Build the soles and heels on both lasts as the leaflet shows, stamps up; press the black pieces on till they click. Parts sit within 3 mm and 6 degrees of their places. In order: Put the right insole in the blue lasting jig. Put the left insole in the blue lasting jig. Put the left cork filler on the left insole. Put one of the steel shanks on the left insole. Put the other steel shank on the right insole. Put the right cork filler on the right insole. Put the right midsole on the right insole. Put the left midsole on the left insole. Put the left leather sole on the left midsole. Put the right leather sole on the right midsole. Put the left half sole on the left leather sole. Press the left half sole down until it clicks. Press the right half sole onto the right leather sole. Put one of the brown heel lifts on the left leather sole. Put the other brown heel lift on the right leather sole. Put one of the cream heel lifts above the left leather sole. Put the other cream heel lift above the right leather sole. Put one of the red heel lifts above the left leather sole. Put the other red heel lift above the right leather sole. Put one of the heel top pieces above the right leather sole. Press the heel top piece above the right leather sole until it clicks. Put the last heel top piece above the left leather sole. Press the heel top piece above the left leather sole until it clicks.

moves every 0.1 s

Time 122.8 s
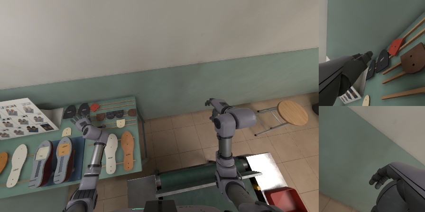C567 R575648307500600500496500600071t515504625i524589625m505589625r489540566l473538559e580649219 L367695294454588491563526427028t555396574i530357597m505350606r480358602l456378585e419648200

L506516492512470498500
L506517493512470499500
L506517492511469499500
L507517492510469499500
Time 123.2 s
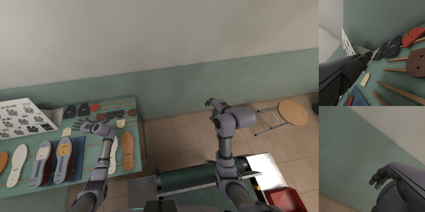C567 R575648307500600500496500600071t515504625i524589625m505589625r489540566l473538559e580649219 L369701291460591489586533461028t555396574i530357597m505350606r480358602l456378585e427651209

L507517492510469499500
L506517492509469499500
L506516492508469500500
L506516493507469500500
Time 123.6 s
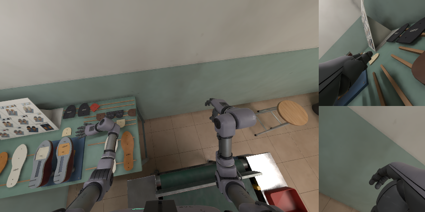C567 R575648307500600500496500600071t515504625i524589625m505589625r489540566l473538559e580649219 L373709287468593484593534513028t555396574i530357597m505350606r480358602l456378585e432650221

L506516493507469500500
L505515493506472500500
L504513493505476500500
L504509495503482500500
